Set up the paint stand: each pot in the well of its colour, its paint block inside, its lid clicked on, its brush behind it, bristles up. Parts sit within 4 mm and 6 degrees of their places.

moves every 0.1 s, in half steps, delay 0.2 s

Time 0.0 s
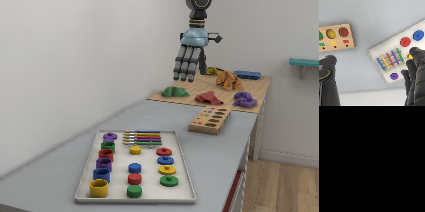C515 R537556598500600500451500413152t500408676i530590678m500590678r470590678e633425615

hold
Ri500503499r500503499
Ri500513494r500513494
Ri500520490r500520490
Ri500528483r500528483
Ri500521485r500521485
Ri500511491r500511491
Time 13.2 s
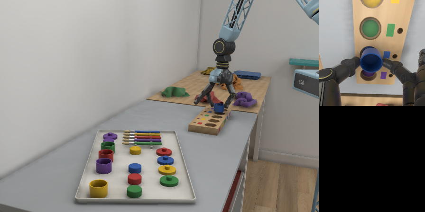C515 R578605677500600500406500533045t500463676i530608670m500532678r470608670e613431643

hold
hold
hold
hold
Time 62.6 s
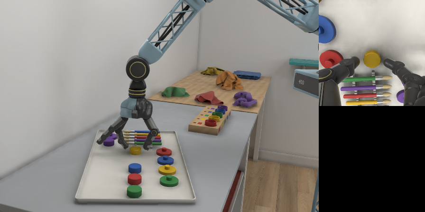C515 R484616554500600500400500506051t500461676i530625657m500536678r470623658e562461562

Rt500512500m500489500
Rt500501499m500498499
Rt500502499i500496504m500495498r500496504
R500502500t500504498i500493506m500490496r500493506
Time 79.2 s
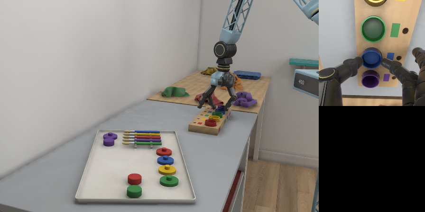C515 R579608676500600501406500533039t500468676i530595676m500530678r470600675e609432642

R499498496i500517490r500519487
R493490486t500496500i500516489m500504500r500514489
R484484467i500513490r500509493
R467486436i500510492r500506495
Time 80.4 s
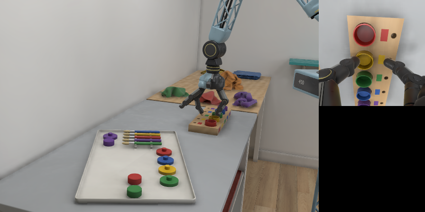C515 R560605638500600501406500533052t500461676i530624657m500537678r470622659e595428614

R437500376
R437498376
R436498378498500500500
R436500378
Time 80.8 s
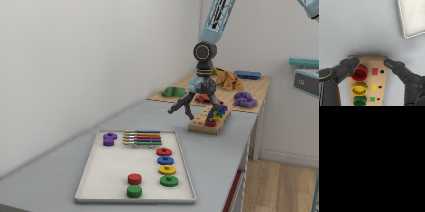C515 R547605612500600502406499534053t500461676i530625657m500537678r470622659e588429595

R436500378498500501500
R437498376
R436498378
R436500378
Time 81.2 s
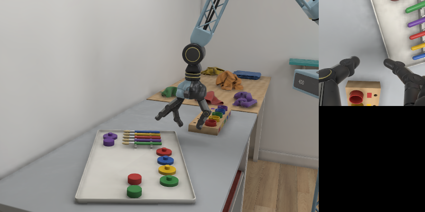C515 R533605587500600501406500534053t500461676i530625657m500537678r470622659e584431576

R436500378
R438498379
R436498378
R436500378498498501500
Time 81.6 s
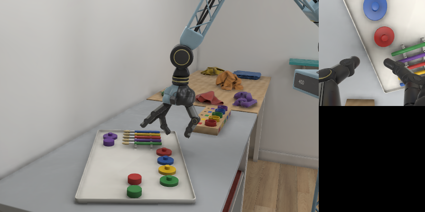C515 R520605561500600501406500534053t500461676i530625657m500537678r470622659e581437559

R436500378
R436498378
R439498377
R438502379
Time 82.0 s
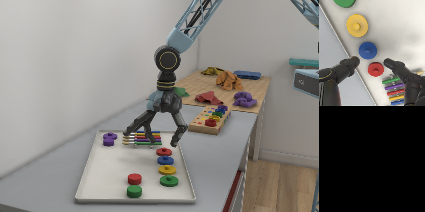C515 R508604538500600500406500533053t500461676i530625657m500537678r470622659e578445544

R439504383
R444510395
R456518414
R474522448
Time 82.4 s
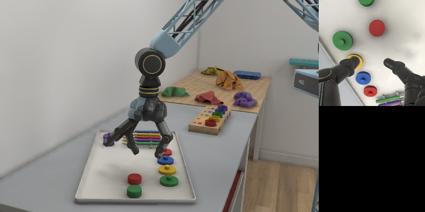C515 R494605510500600501406500533053t500461676i530625657m500537678r470622659e575456530

R488520476
R495510495
hold
hold
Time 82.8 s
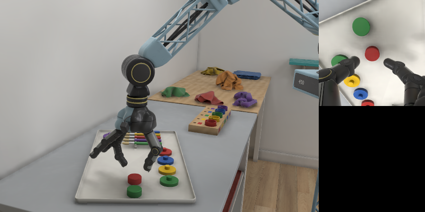C515 R487609497500600501406500533053t500461676i530625657m500537678r470622659e573466524

R502500500
hold
hold
R501500502
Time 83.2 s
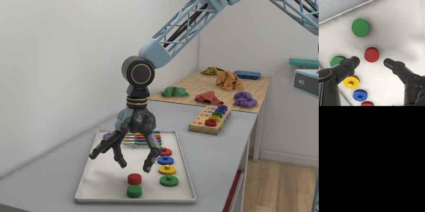C515 R487609497500600500406500533053t500461676i530625657m500537678r470622659e572466524

hold
hold
hold
R500514500
R500526500
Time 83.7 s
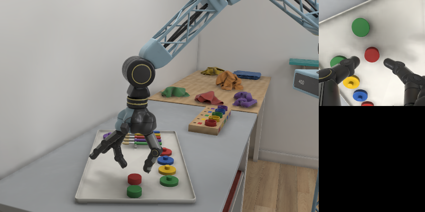C515 R487609497500600500406500533053t500461676i530625657m500537678r470622659e572466524

R500534500
R500530500t500502500m500499500
R500526500t500505500m500495500
R500518500t500508500m500492500
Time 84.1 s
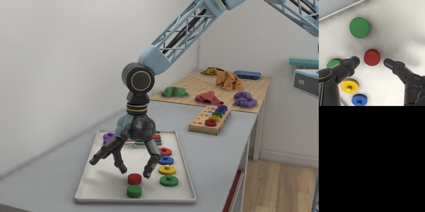C515 R487615497500600500406500533053t500461676i530625657m500537678r470622659e571469524

R500508500t500511500m500489500
Rt500512500m500489500
R500500500t500501500i500499501m500498500r500502498
Rt500502499i500496504m500495498r500499500
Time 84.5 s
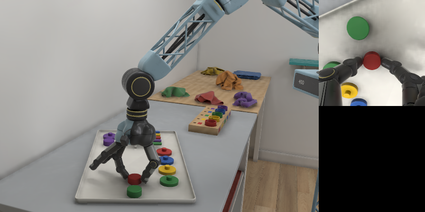C515 R487618497500600500406500533036t500469676i530625657m500529678r470622659e570472523

Rt500505497i500493506m500490496r500495504
Ri500493506r500493506
Rt500508498i500492506m500488497r500494505
Ri500492506r500495503
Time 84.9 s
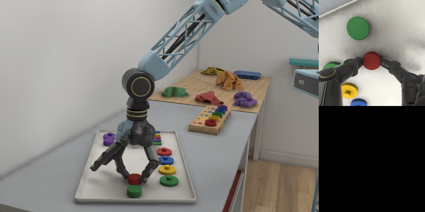C515 R487618497500600500406500533035t500470676i530621660m500528678r470617663e570472523

Ri500492506r500496503
Rt500508498i500492505r500498501
Ri500492505
Ri500492505
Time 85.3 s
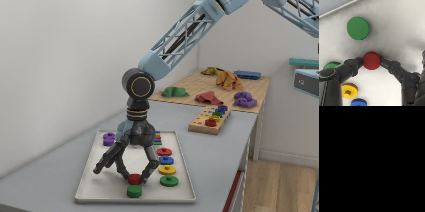C515 R487618497500600500406500533034t500470676i530611668m500527678r470607671e570472523

Ri500492504r500496502
R500498500r500494503
hold
Ri500495502r500494503
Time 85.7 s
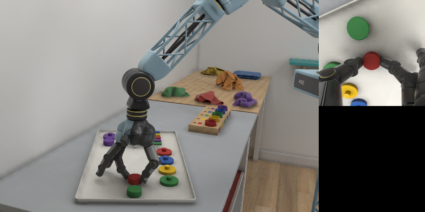C515 R487618497500600500406500533034t500470676i530600674m500527678r470606671e570472523

Rr500494503
hold
R500496502r500496502
R500490502
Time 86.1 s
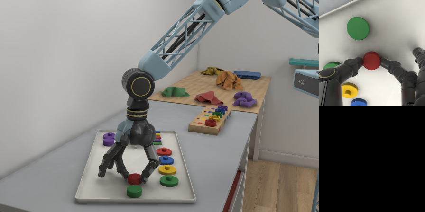C515 R487618497500600500406500533034t500470676i530595676m500527678r470599675e570471523

R502482507
R509474515
R522474537
R538476568
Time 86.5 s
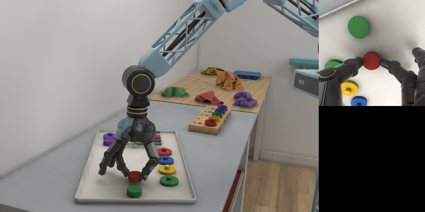C515 R488615498500600500406500533034t500470676i530595676m500527678r470596676e570470524

R551480592
R559484606
R564490612500502498500
R566490614
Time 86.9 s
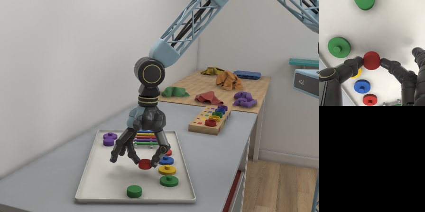C515 R496611513499600500406499533034t500470676i530595676m500527678r470596676e574459530

R564490613
R564490612
R564492612
R564492613
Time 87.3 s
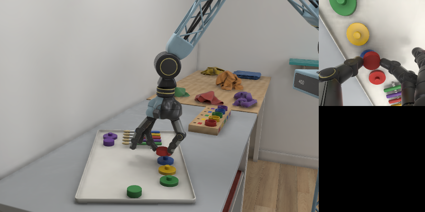C515 R510609536499600500406499534034t500470676i530595676m500527678r470596676e577447543

R566490614
R566490614
R564490612
R564492612
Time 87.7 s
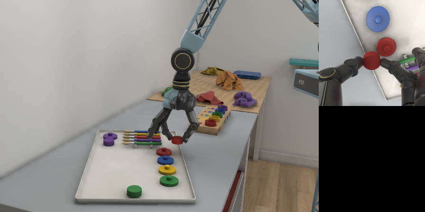C515 R523607560499600500406500534034t500470676i530595676m500527678r470596676e580438558

R564492612
R566492614502500499500
R566490612
R564490612
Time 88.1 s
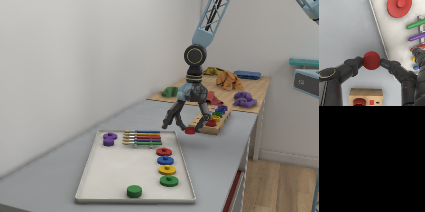C515 R537605584499600500406500534034t500470676i530595676m500527678r470596676e584431575

R564492612
R564492613
R561494607
R556498595
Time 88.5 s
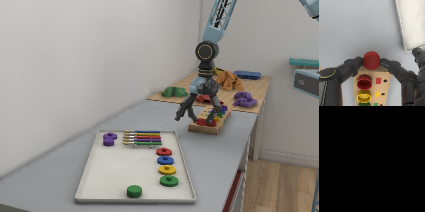C515 R550603607499600500406499533034t500470676i530595676m500527678r470596676e590427592

R542504571
R526508544
R513508522
hold
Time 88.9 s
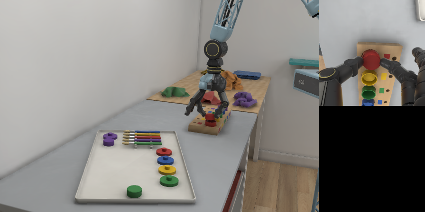C515 R561603625500600500406500533034t500470676i530595676m500527678r470596676e596425607

hold
hold
R500508500502500499500
R500516500504500499500
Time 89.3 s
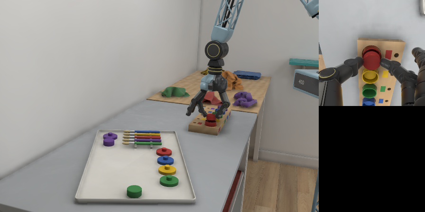C515 R562604627500600500406500534034t500470676i530595676m500527678r470596676e596426609

R498520500
R500518500
hold
hold
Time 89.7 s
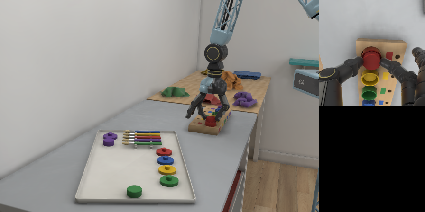C515 R562607627500600502406500534034t500470676i530595676m500527678r470596676e593428607

R500500498
hold
Rt500506499m500491498r500499500
Rt500502499m500497499
R500498500t500499500m500501500r500501500
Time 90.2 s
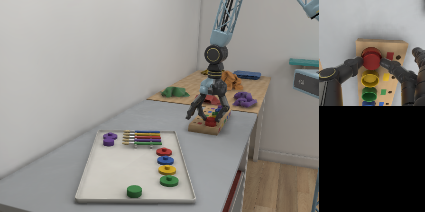C515 R562608627500600502406499534034t500470676i530595676m500527678r470596676e592428608

Rr500501500
Rt500499500m500501500
Rt500499500
Rt500497500m500503500
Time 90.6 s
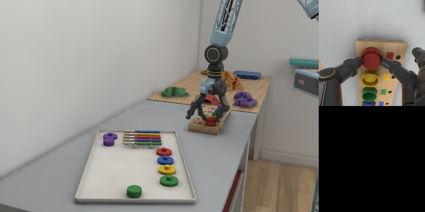C515 R562608627500600502406500534037t500469676i530595676m500529678r470596676e592428608

Rt500495500i500510495m500505500r500509495
Ri500519489r500516490
Ri500520488r500517490
R498498500i500518488r500518488
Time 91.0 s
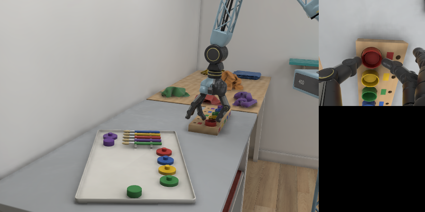C515 R562608627500600502406500534044t500465676i530600674m500533678r470600674e592428608

R489486495t500497500i500512491m500503500r500513490
R474474487i500508494r500508493
R443474471500504500500r500504496
R411482454500508500500i500502498r500503497
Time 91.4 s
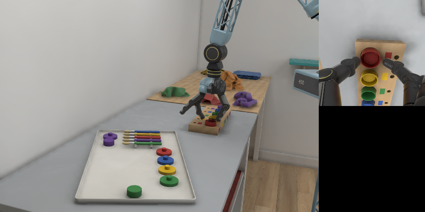C515 R560606626500600502406500534049t500463676i530621660m500535678r470620661e592428607

R389494443500512500500r500503497
R380502436500516500500i500501499
R378506436498518500500r500503497
R376506435498518501500i500503497r500503497
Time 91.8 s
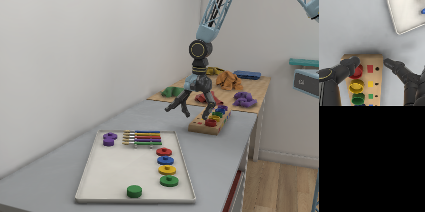C515 R541603616501600502408500540052t500461676i530621660m500537678r470618663e588429597

R378506438500518502500i500504497
R378506438500518502500r500505496
R376506437500518502500i500503497r500506495
R378506438500518502500i500501499
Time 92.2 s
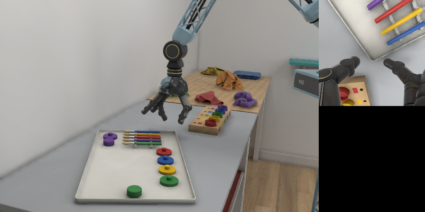C515 R515604603501600501415501553052t500461676i530623659m500537678r470615665e578438584

R378506436499518504500r500505496
R378508438499518504500r500505496
R378508438500518502500r500505496
R380508438500518502500r500503497
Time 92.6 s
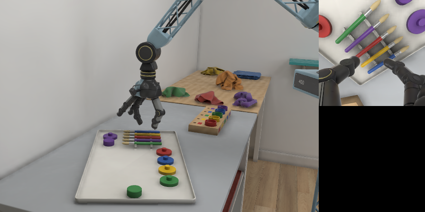C515 R489606590501600501423501564052t500461676i530625657m500537678r470621661e567450573

R387508442499514504500
R401510450499512504500
R431512464
R458514479
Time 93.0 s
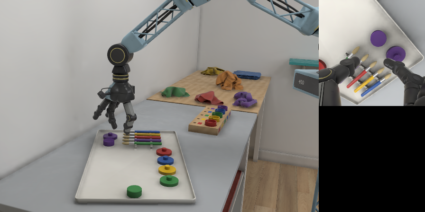C515 R465607577501600500431501572052t500461676i530625657m500537678r470624657e558468565

R483508494
hold
hold
hold
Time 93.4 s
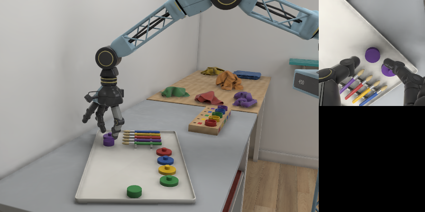C515 R457610573501600500433500574052t500461676i530625657m500537678r470625657e554478563

R500512502
R498526501
R498534501
R500530500t500502500m500498500
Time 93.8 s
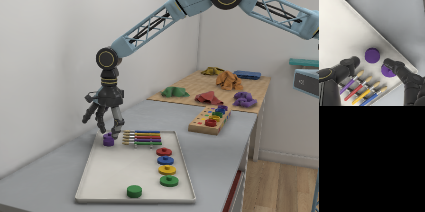C515 R457611573500600500432500574052t500461676i530625657m500537678r470625657e554478563

R500524500t500505500m500495500
R500516500t500508500m500491500
R500508500t500511500m500489500
Rt500512500m500489500
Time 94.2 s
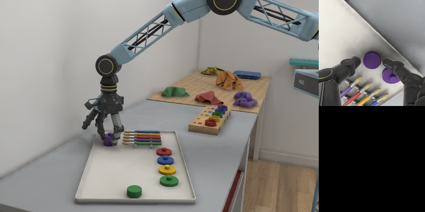C515 R457617573500600500432500574047t500464676i530625657m500534678r470625657e552483563

R500500500t500502500i500499501m500497499r500499501
Rt500503498i500494505m500492497r500494505
Rt500505497i500493506m500488495r500493506
Ri500492506m500489496r500492506
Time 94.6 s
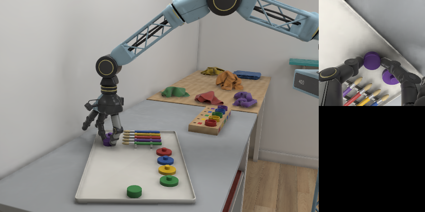C515 R457618573500600500432500574035t500470677i530624657m500529679r470624657e552483563

Rt500508498i500492506m500488497r500492506
Ri500492506r500492506
Ri500492505r500492505
Rt500508498i500492505r500492505
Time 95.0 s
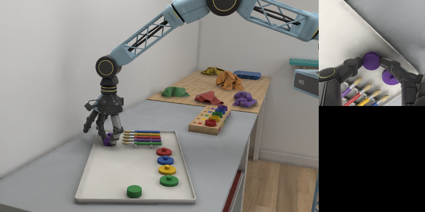C515 R457618573500600500432500574034t500469675i530614665m500527678r470614665e552483563

Ri500492505r500492505
R500494500i500492505r500492505
R502484500i500492505r500492505
R505474503
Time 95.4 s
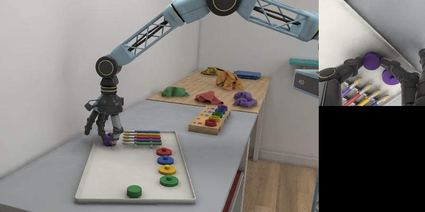C515 R457618573500600500432500574034t500470675i530605671m500527678r470605671e552483563

R514466512
R536464536
R561468559500498500500
R581474577500494500500
